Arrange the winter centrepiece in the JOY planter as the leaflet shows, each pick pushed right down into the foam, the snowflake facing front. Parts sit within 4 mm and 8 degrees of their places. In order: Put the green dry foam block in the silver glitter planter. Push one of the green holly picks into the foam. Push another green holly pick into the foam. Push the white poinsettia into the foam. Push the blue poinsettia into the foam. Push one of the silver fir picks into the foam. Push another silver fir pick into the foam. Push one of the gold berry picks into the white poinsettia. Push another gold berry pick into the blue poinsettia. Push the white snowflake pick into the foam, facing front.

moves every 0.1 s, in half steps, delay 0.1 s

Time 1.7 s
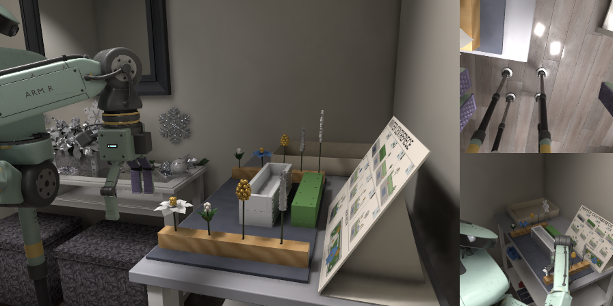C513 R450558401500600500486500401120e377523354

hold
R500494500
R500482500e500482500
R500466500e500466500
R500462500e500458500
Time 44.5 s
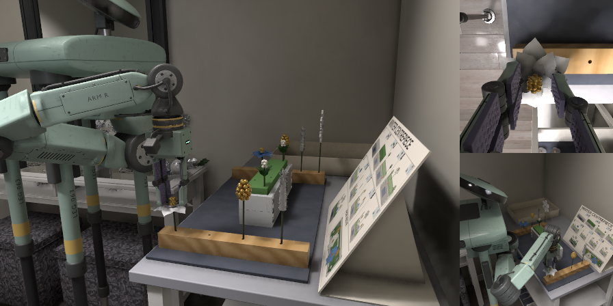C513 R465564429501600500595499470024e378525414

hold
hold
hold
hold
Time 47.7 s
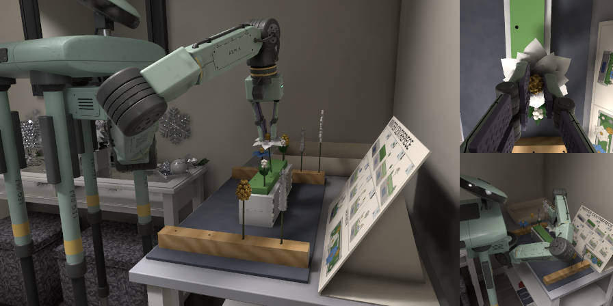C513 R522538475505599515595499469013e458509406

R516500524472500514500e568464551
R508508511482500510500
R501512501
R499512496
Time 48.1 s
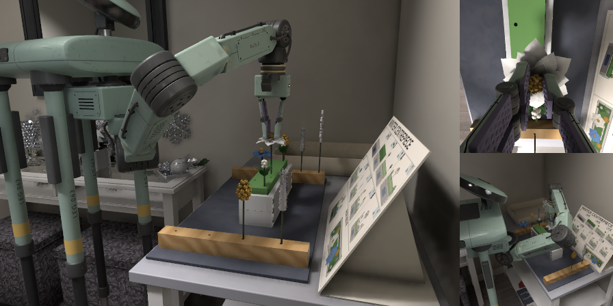C513 R524539478498600501595502469013e467504413

R500512497
R500514500
R500520500
R500526500
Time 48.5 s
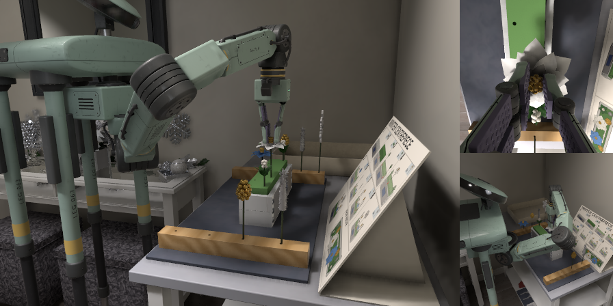C513 R524542478498600501595502469013e467506412

R500534500
R500536500
R500534500e499510493
R500530500
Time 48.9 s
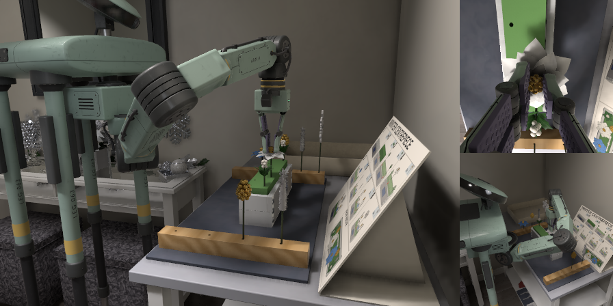C513 R524549477498600501595502469013e468509410

R500522500
R500516500
R500514500
R500504500
R500496500
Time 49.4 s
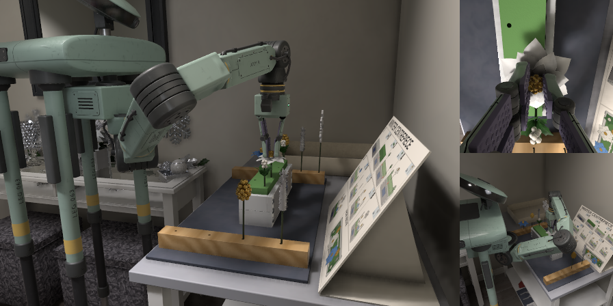C513 R524551478499600501595502469013e467509410

R500494500
hold
hold
R500498500
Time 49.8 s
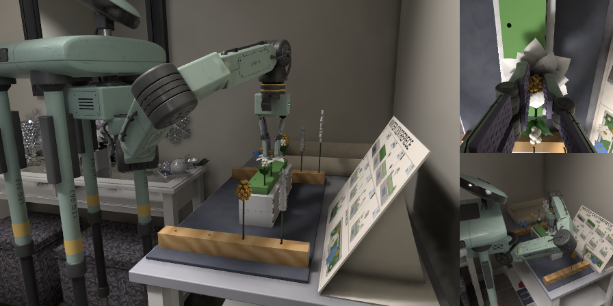C513 R524550477498600501595502469013e468509410

hold
hold
R500504500
R500508500500500500521
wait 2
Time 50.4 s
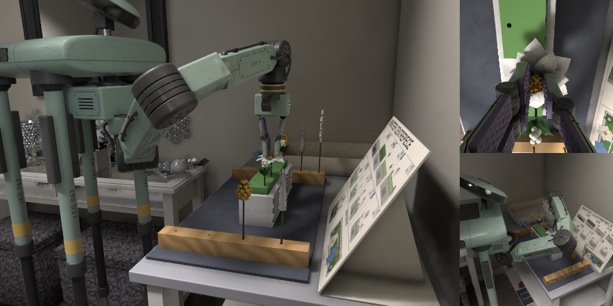C513 R524550477498600501595502469016e468510410

hold
R500504500
hold
hold
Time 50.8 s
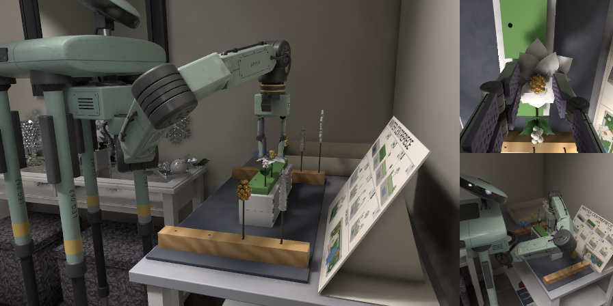C513 R524550478498600501595502469034e468510410

hold
R500482500
R500462508e500478514
R500464545e530484527
R499482583499500499500e562494540
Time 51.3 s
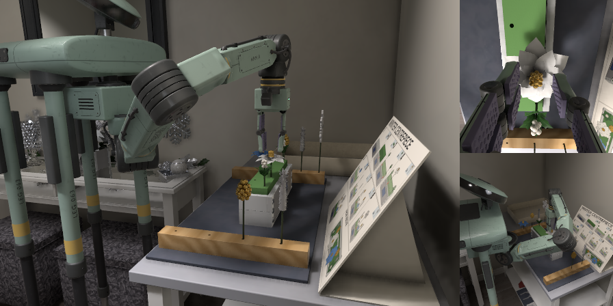C513 R524545481498600501595502469034e470507413

R500502607e576496551
R499514615499500499500e585506559
R499520612e584510564
R499522612e586520569
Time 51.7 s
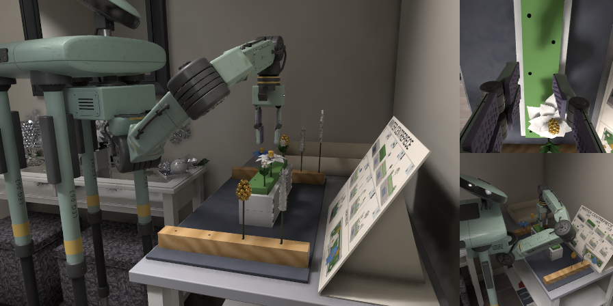C513 R524547504499600500595501469034e487508425

R499522615501500499500e578512578
R499522615500500497500e565504585
R499520615e567516592
R500520616e562518596
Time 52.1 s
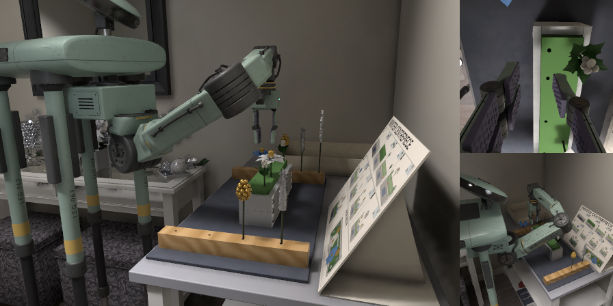C513 R523551527500600499595500469034e502510442

R500522610501500499500
R499522606
R499522583500500497500
R500520557
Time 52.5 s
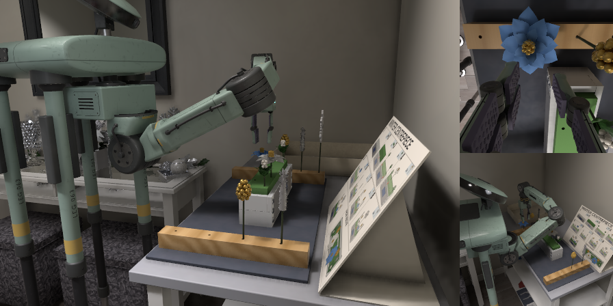C513 R523556549501600498595499469034e511511462

R501512527
hold
hold
hold
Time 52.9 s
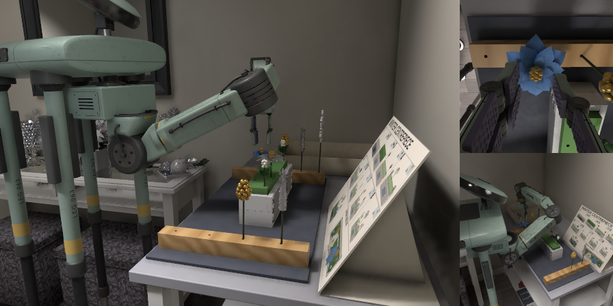C513 R523557552501600499595499469034e512512465

R500514500
R500528500501500499500e501506493
R500534500e501508493
R500532500e503510494
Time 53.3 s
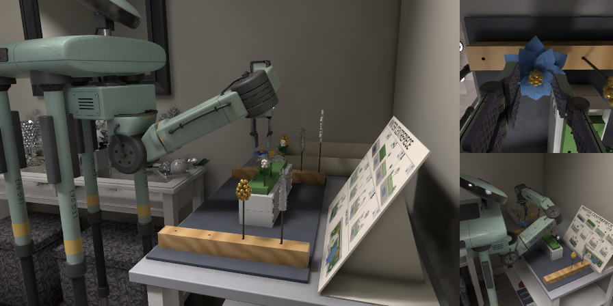C513 R523562552502600499595498469034e512513464

R500520500
R501508499
hold
R500500500500500500490
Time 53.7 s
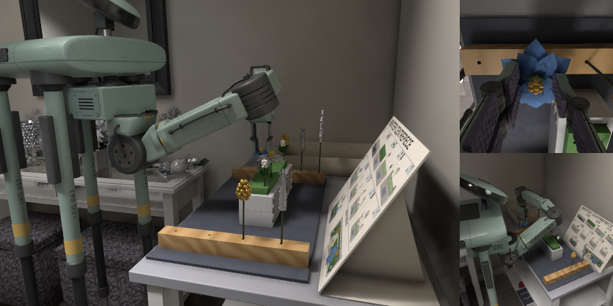C513 R523564552502600499595498469034e512514463

R500500500500500500473
hold
hold
hold
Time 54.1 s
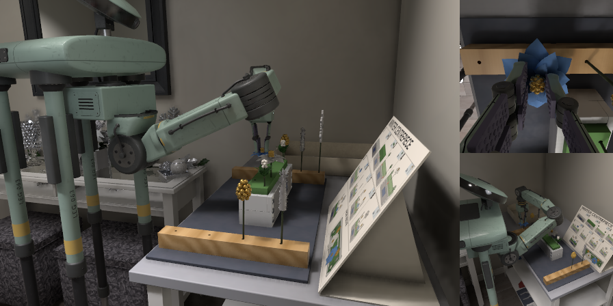C513 R524564552502600500595498469014e512514463

hold
hold
hold
hold
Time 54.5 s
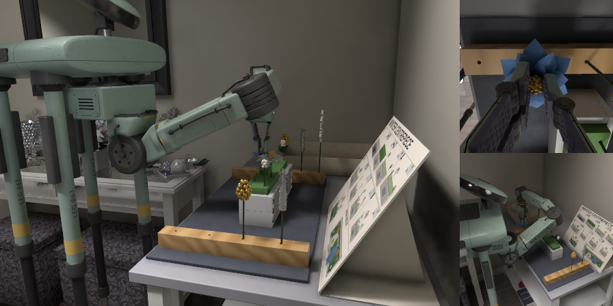C513 R523564552502600500595498469013e512514463

hold
R500480500
R499458499
R497438497
R494430489501500501500e484470493
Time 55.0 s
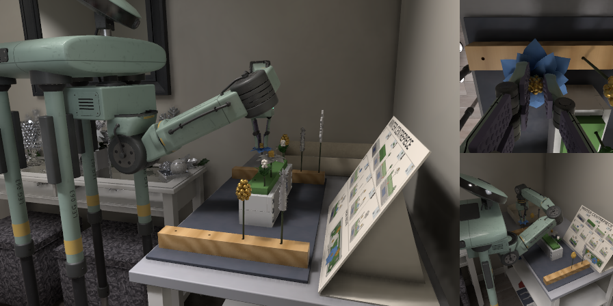C513 R523556552502600500595498469013e511511463

R482432462503500503500e476472465
R472438432506500503500e470482434
R474450412506500503500e469498415
R487458402506500503500e466508410
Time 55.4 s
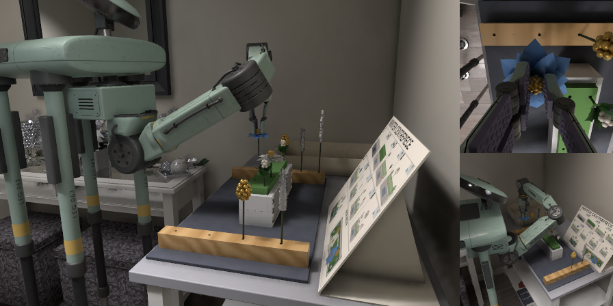C513 R519544540501600503595500469013e505507452

R507466400506500503500e466518412
R524470400504500504500e469524421
R539474401504500504500e472526432
R545476401506500503500e473528439
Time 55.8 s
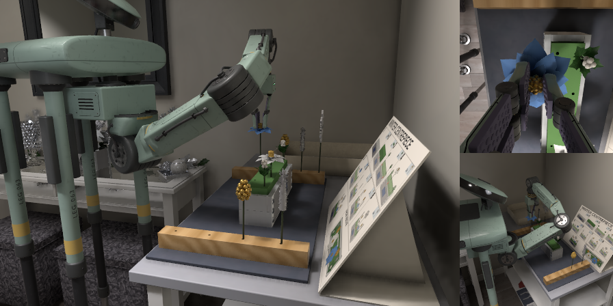C513 R523537519499600508595504470013e499512435

R545484407504500501500e476528448
R545490412504500501500e467514451
R532508436e465498462
R520522463501500501500e473498473
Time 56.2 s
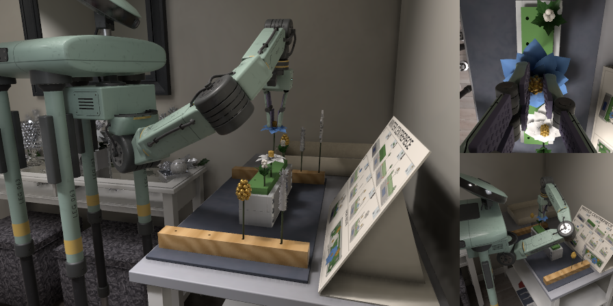C513 R531535502497599512595506470013e492515425

R508520483e489504486
hold
hold
hold
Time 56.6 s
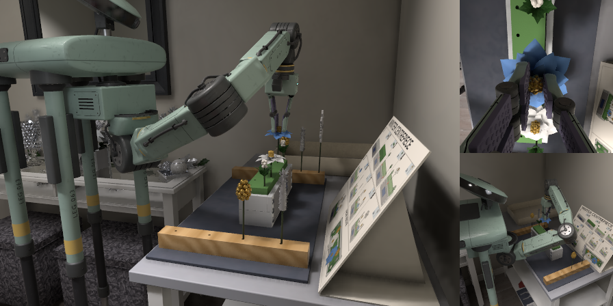C513 R532537500497599512595506470013e491516423

R499500513486502497500
R494502523475502494500
R496506518477500494500
R500510503
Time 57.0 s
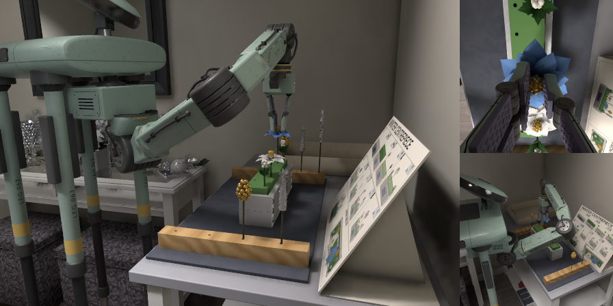C513 R531538503500600499595500469013e493510429

R503514494499500499500
R500514497
R499514501
R500516500
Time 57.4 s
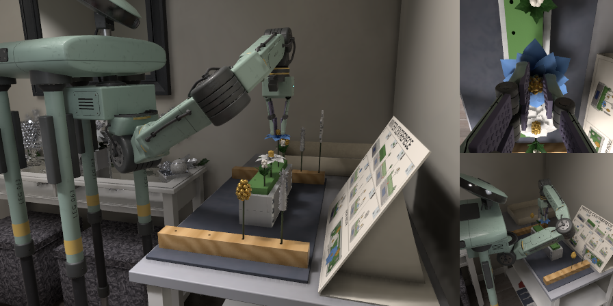C513 R531541503501600499595499469013e493511428

R501524499
R500534500
R500538500e500514492
R500536500e500512492
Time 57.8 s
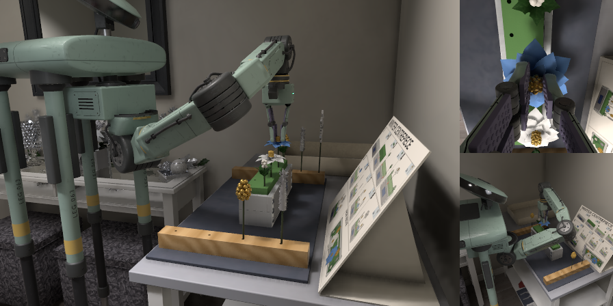C513 R531547503501600499595499469013e493514426

R500530500e500510494
R500524500
R500516500
R500514500
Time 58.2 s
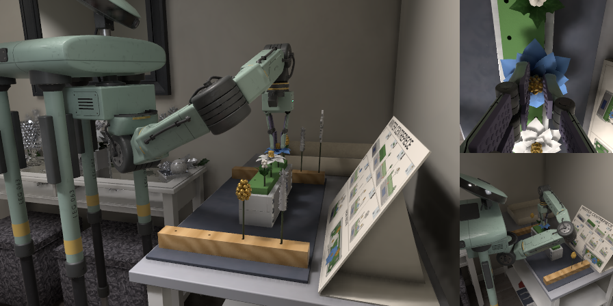C513 R531550503501600499595498469013e493516426

R500504500
R500494500
R500492500
hold
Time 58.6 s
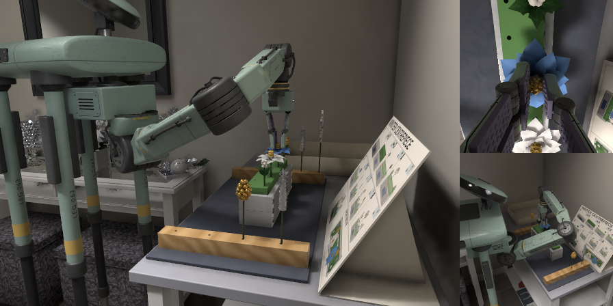C513 R532550503501600499595499469013e493515426

hold
hold
R500504500
R500508500499500501520
hold
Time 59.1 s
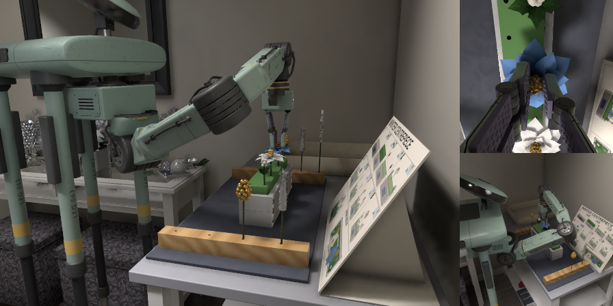C513 R532550503501600499595499469013e493516426

R500502500
hold
hold
hold
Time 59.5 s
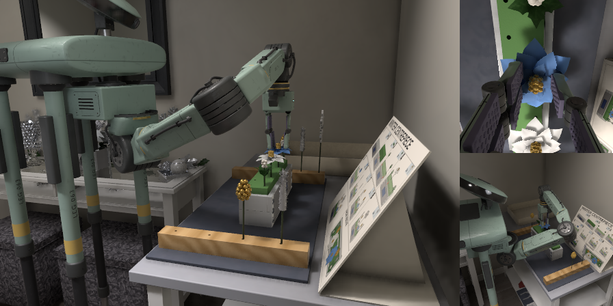C513 R532550503500600498595499469033e493516426

hold
hold
R500482500500500500496
R503462506
R518452530501500501500e514470537
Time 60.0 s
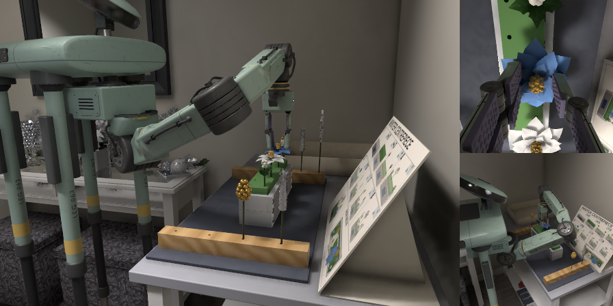C513 R532548503500600499595499469030e494514427

R538456558e531468562
R552468578501500501500e545474582
R558480586e548484590
R559486588501500501500e545490596
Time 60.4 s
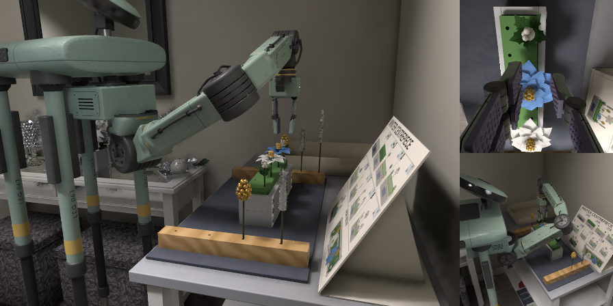C513 R541539517498600499595501469029e502509443

R559486590e540492599
R558488586e534496599
R554490582501498499500e528498596
R544498564e518502575
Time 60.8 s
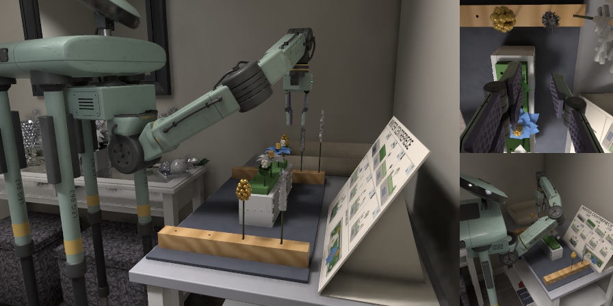C513 R552537533497600500595503469029e510508464

R531504545501500499500
R517506523
hold
hold
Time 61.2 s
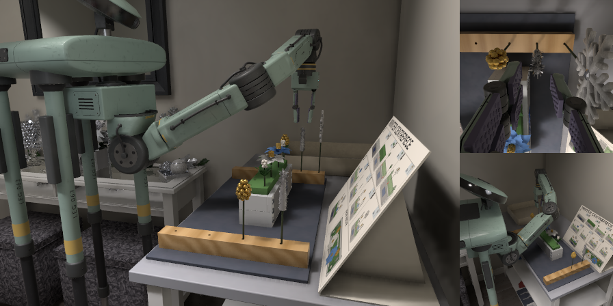C513 R557537541497600500595503469029e511508471

R500500500501500499500
hold
R501512501
R501526501
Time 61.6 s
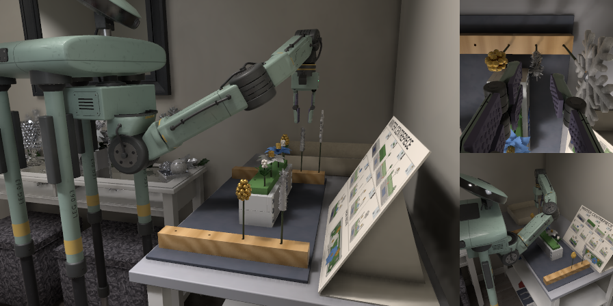C513 R557538541498600501595503469029e511509471

R500540500499500501500
R500548500
R499544501e506516486
R499536501e503512486
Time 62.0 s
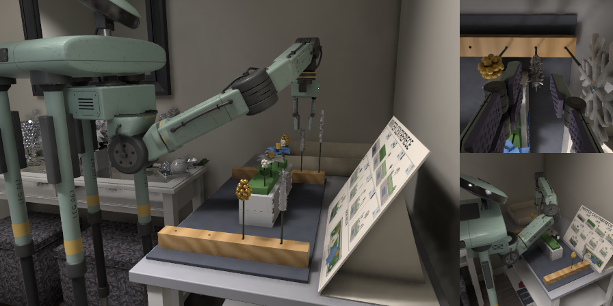C513 R558546541497600500595503469029e513513468

R497520500e501506493
hold
R500500500
R500498500500500500470
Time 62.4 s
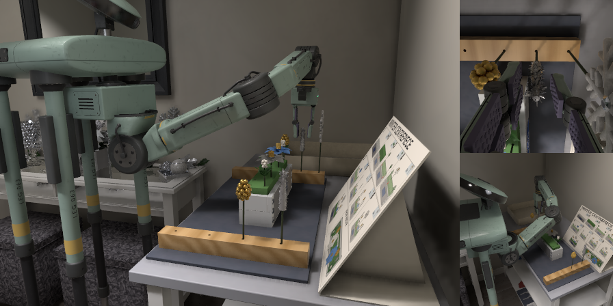C513 R557550541497600500595503469029e513514467

hold
hold
hold
hold
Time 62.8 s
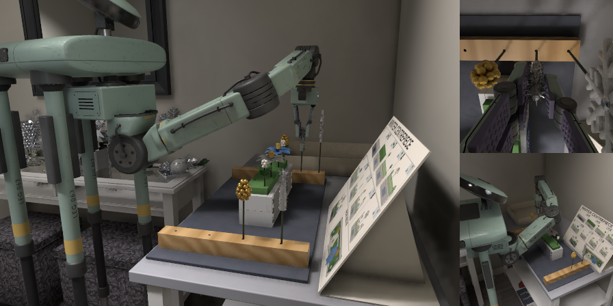C513 R557550541497600500595503469016e513514467

hold
hold
hold
hold
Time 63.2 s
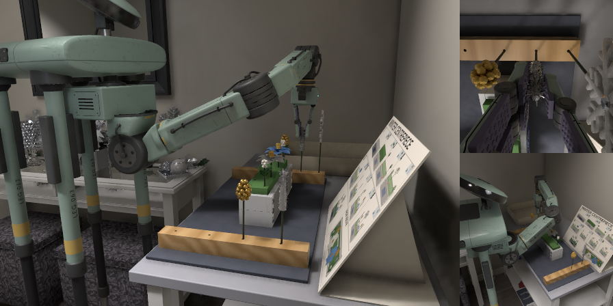C513 R557550541497600500595503469015e513514467

hold
R500480500
R500458500
R494436500
R484430501e483464514
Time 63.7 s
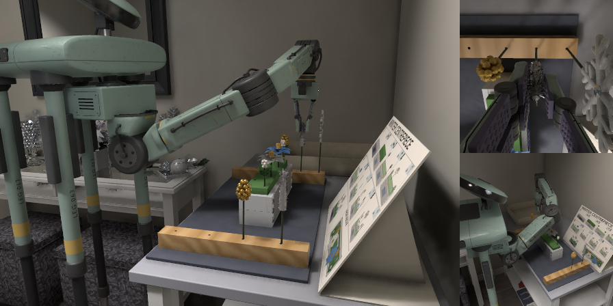C513 R557542541497600500595503469015e512511469

R452434503
R421446503500500497500
R405454490500500497500
R407456472e467468448
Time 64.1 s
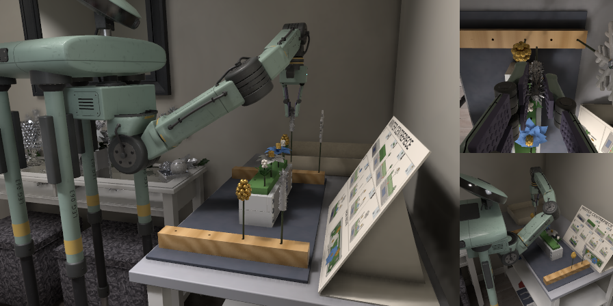C513 R543530541499600500595501470015e507504466

R425460448500500500500e466474438
R445464431e466482432
R463476432
R477490449499502501500
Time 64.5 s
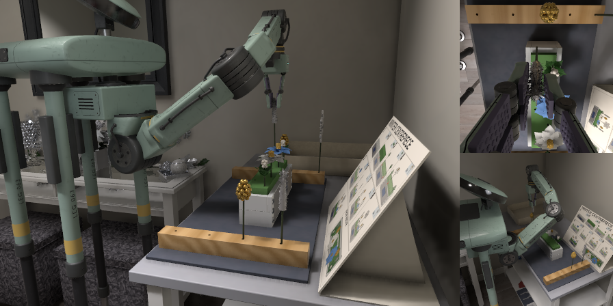C513 R530522529500600501595500470015e501500452

R490500473
hold
R500500497
hold
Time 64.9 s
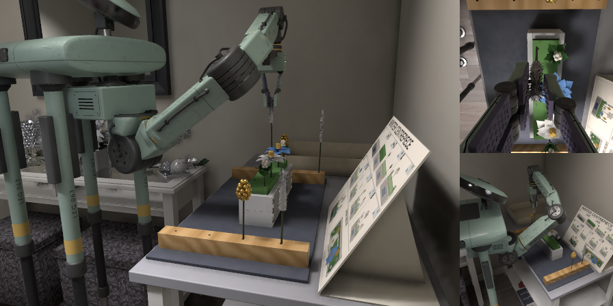C513 R529522526500600500595500469015e500500450

hold
R500508494
R500514489
R500516489
